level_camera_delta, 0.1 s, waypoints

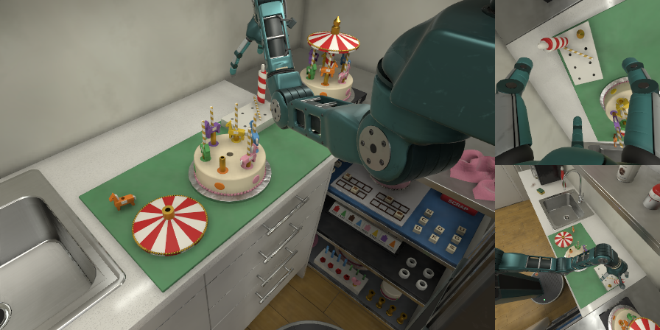R 43 423 937, -6 98 18, -9 17 -98, 148, tips 0 -84 153, 72 42 153, -72 42 152. Base. Camera 654, 2 66 75, 100 -2 0

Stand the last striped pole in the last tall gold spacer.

R500500500499499499497t500506499i497498499m504497500 B501500500
